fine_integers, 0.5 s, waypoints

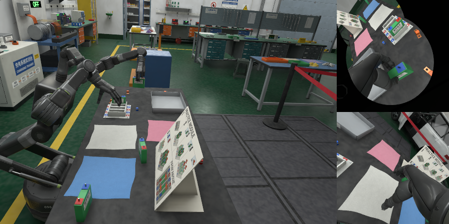R 447 -232 1005, 0 0 -100, 100 0 0, 96, tips 15 -12 123, 21 106 124, 4 106 125, -13 107 122, -28 104 102. L 576 390 953, 2 20 -98, 9 97 20, 23, tips 15 -29 123, 23 -67 125, 7 -67 125, -10 -43 56, -22 -42 51. Base. Camera 675 -1367 1513, 9 90 -44, 100 -6 8
44720,-23237,100514,-22200,-22194,50,9600,1492,-1202,12307,2112,10563,12425,394,10632,12533,-1256,10667,12163,-2815,10435,10223,57628,38957,95266,1413,31146,3216,2256,1522,-2920,12334,2292,-6686,12471,652,-6666,12458,-997,-4339,5569,-2160,-4154,5121,0,0,0

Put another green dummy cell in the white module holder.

44698,-23264,100526,-22203,-22203,18,9600,1492,-1200,12307,2112,10562,12425,393,10631,12533,-1256,10666,12164,-2815,10434,10224,55747,34590,100033,1126,31129,3134,775,1639,-4480,11840,2209,-5873,12254,602,-5713,12132,-1012,-4371,5542,-2116,-4152,5124,0,0,0
